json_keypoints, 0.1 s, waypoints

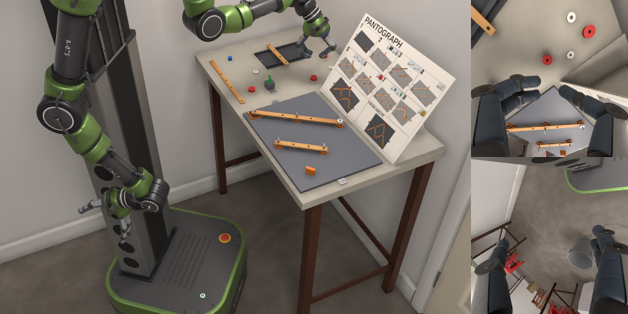R -82 -237 718, -52 -11 -85, 85 -6 -52, 126, tips 0 -75 146, 12 74 147, -12 74 147. L 403 499 907, 4 -1 -100, 100 -9 4, 25, tips 0 22 130, 12 -20 131, -12 -20 131. Base. Camera 608 -1019 1869, -23 69 -69, 96 29 -4
{"right": {"points": [-18.9, -224.0, 819.5, -143.9, -233.0, 755.9, -19.3, -241.7, 680.1], "thumb": [0.0, -74.8, 145.6], "index": [11.5, 73.6, 146.7], "middle": [-11.5, 73.6, 146.7]}, "left": {"points": [398.2, 500.5, 1027.0, 425.2, 497.4, 908.1, 380.8, 501.4, 906.2], "thumb": [0.0, 21.7, 129.9], "index": [11.5, -20.3, 130.8], "middle": [-11.5, -20.0, 130.7]}, "base": [0.0, 0.0, 0.000]}

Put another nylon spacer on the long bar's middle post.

{"right": {"points": [-19.4, -224.7, 819.8, -144.0, -233.4, 755.6, -19.1, -241.6, 680.3]}, "left": {"points": [431.9, 563.4, 1020.8, 458.9, 564.7, 901.7, 414.1, 563.0, 900.0], "thumb": [0.0, 21.9, 130.0], "index": [11.5, -20.4, 130.8], "middle": [-11.5, -20.2, 130.2]}, "base": [0.0, 1.0, 0.000]}
